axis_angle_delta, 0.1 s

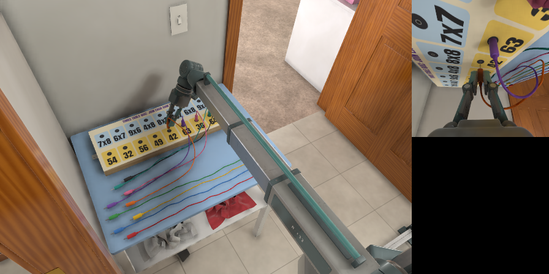R 672 -577 84, 28 50 -82, -87 50 0, 12. Base. Camera 378 222 1030, 11 -62 -78, -98 -20 2

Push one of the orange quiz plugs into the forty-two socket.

position: -0.1 -0.1 -0.2; gripper: 0.0
base: 0.0 0.0 0.0
